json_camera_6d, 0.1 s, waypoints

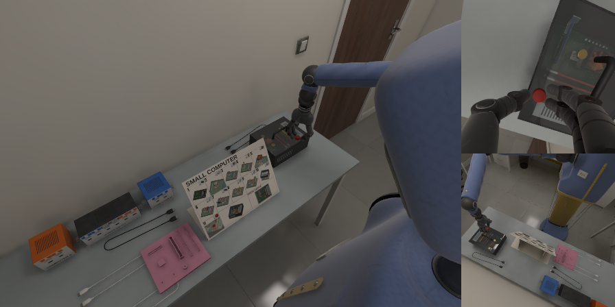R 363 -95 1347, 3 67 74, -79 -44 43, 28, tips 0 -26 177, 15 24 178, -15 24 178. Base. Camera 1065, -3 -67 -74
{"arm": {"position": [0.363, -0.095, 1.347], "rotation": [-0.608, 0.603, -0.516, -0.793, -0.436, 0.425], "gripper": 0.028, "thumb": [0.000, -0.026, 0.177], "index": [0.015, 0.024, 0.178], "middle": [-0.015, 0.024, 0.178]}, "base": [0.000, 0.000, 0.000]}

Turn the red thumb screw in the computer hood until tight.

{"arm": {"position": [0.364, -0.095, 1.347], "rotation": [-0.233, 0.725, -0.648, -0.972, -0.150, 0.182], "gripper": 0.027, "thumb": [0.000, -0.026, 0.176], "index": [0.015, 0.024, 0.178], "middle": [-0.015, 0.024, 0.178]}, "base": [0.000, 0.000, 0.000]}
